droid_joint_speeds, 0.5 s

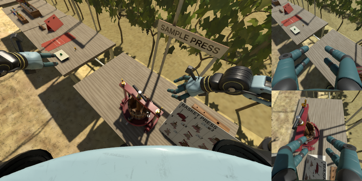R joints 57 97 -71 143 -97 41 -93, 377 -208 403, 40 47 -79, 76 -65 0, 50, tips 18 -33 131, 19 33 131, -19 33 131, -19 -33 131. L joints 60 97 -63 124 -120 43 -48, 519 398 481, 77 0 -64, 0 -100 0, 40, tips 19 28 131, 19 -28 131, -19 -28 131, -19 28 131. Torso joints 881. Base. Camera 117 -4 826, 52 -2 -85, -5 -100 0

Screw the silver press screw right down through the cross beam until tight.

[0.00, 0.05, 0.00, 0.02, 0.03, -0.03, -0.03, 0.55, 0.000, 0.000, 0.000, 0.000, 0.000, 0.000, 0.000, 0.000, 0.000, 0.000, 0.000, 0.000, 0.00, 0.01, 0.00, 0.01, 0.00, 0.00, 0.01, 0.64, 0.000, 0.000, 0.000, 0.000, 0.000, 0.000, 0.000, 0.000, 0.000, 0.000, 0.000, 0.000, 0.000, 0.000, 0.000, 0.000]
